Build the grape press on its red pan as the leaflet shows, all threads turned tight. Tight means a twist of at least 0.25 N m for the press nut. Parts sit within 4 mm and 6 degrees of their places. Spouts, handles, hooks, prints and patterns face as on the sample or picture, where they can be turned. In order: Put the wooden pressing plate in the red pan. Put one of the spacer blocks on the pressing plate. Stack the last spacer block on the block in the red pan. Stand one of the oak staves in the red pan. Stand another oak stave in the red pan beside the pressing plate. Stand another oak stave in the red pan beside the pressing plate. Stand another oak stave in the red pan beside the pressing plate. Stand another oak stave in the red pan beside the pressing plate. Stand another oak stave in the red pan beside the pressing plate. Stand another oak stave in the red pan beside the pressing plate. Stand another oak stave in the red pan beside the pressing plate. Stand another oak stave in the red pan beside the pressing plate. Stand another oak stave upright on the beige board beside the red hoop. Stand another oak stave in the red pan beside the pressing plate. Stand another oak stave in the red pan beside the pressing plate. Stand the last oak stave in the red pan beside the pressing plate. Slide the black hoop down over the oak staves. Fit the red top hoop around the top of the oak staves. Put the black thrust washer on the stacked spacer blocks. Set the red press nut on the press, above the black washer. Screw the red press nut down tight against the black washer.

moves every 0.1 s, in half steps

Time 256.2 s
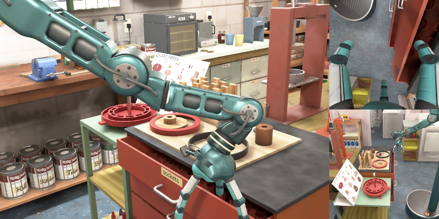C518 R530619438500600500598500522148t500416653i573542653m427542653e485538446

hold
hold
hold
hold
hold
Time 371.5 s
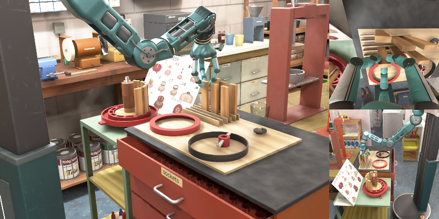C518 R542581586508599489510488401015t500484651i512507652m485509653e486544542

Rt500511495i486492491m517490490
R500490500t500508496
R500472500
R488458508500496497500
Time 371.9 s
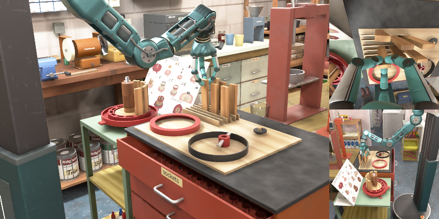C518 R542579586508599489510488401010t500489650i509505650m484509652e487544543

R466452520501488499500
R442454534501480499500
R423458546501474499500
R410464549504470496500
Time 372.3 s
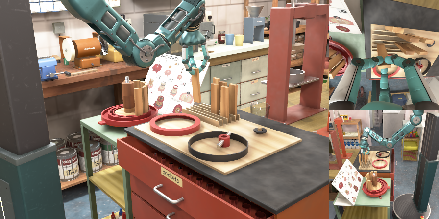C518 R531569592511599491523489403010t500489649i509505650m484509653e484544547

R403466545509470492500
R405468535510472488500
R408472527513474485500
R410474523518474484500
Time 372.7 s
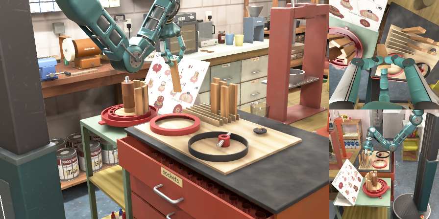C518 R511562601521598503542493410010t500489649i509505650m484509653e473550549

R411476521519474483500
R411476524518472484500
R411474530518470487500
R409472534516470488500
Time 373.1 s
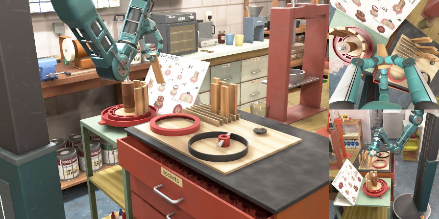C518 R492556607530593521560499420010t500489649i509505650m484509653e462555548

R409470537515468489500
R408470538513466491500
R407468541513466491500
R410470544510466491500
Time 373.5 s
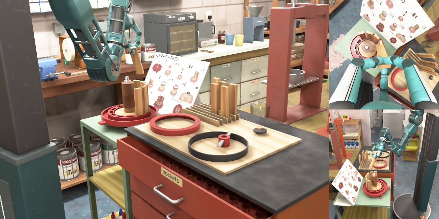C518 R472550615531587538577501437007t500491648i507504648m483510653e454556551

R414472548509466492500
R423488549503466492500
R437510547496466490500
R454536542489466491500
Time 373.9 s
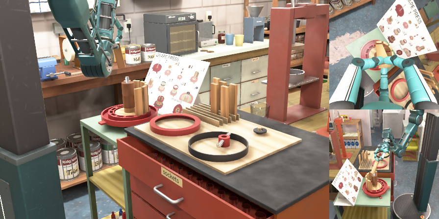C518 R455547626526584547591495458007t500491648i507504648m483510653e448554557

R473558536483468491500
R487570531479470492500
R497578527476474495500
R501578528475476496500
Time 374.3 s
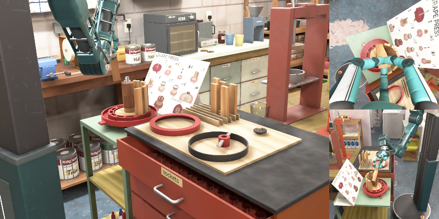C518 R451562633521589539597485481007t500491648i507504648m483510653e446553559

R504578531472476496500
R504562534469480499500
R505534538466488504500
R507522540467492505500
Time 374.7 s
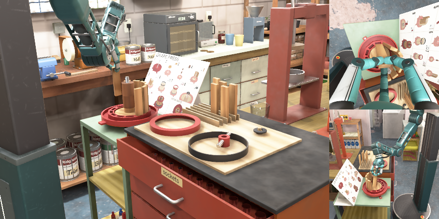C518 R452575640518596520598482498007t500491648i507504648m483510653e448545569

R508534536471490504500
R504548526476488503500
R501548513486490502500
R500540503494494500500
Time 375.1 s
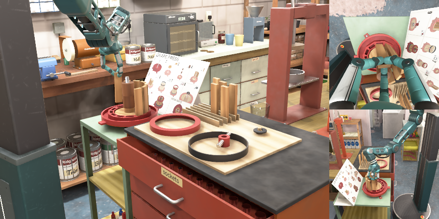C518 R453584645514599504599485509007t500491648i507504648m483510653e449532580

R500524497
R500506497500498500500
hold
R500500500
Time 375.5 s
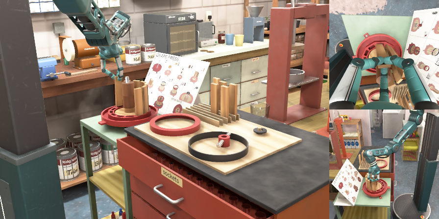C518 R453586645515599504598485510007t500491648i507504648m483510653e449532580

hold
hold
hold
R501500499501500499500
R501502499503496497500
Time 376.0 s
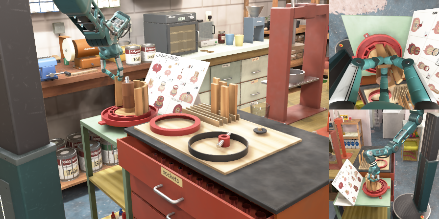C518 R453587645515599504598485510007t500491648i507504648m483510653e449532580

R501506499504494496500
R500508500504496496500
R500510500
R500510500
